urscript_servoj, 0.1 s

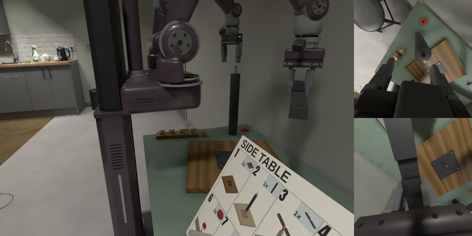R joints 10 13 22 106 0 39 -61, 406 -247 334, -2 0 -100, -78 62 2, 34. L joints 11 11 14 104 -1 50 15, 418 256 398, 0 1 -100, 43 -91 -1, 78. Torso joints 681. Base. Camera -65 -804 478, 17 93 -32, 98 -19 -4
servoj([0.1660, 0.2332, 0.3785, 1.8585, 0.0008, 0.6862, -1.0674]) # right
rq_move(163) # right
servoj([0.1841, 0.1967, 0.2508, 1.8137, -0.0094, 0.8804, 0.2611]) # left
rq_move(43) # left
set_torso([0.681])
set_base([0.000, 0.000, 0.0000])

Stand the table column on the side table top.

servoj([0.1644, 0.2315, 0.3769, 1.8588, -0.0033, 0.6912, -1.0625]) # right
rq_move(190) # right
servoj([0.1410, 0.2382, 0.2308, 1.7516, 0.0048, 0.9103, 0.4001]) # left
